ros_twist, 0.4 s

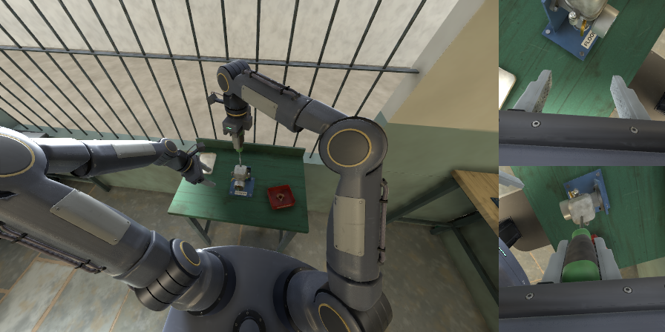R 467 116 1119, 0 0 -100, 97 -23 0, 29. L 404 234 965, 24 -44 -87, -87 -49 0, 70. Base. Head 9 52. Camera 47 13 1535, 61 9 -79, 15 -99 0

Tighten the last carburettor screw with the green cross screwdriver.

right_twist: {linear: {x: 0.000, y: -0.042, z: -0.001}, angular: {x: 0.01, y: 0.01, z: 2.11}}
right_gripper: {position: 0.019}
left_twist: {linear: {x: 0.000, y: 0.000, z: 0.000}, angular: {x: 0.00, y: 0.00, z: 0.00}}
left_gripper: {position: 0.070}
cmd_vel: {linear: {x: 0.000, y: 0.000}, angular: {z: 0.000}}
head: {pan: 0.00, tilt: 0.00}
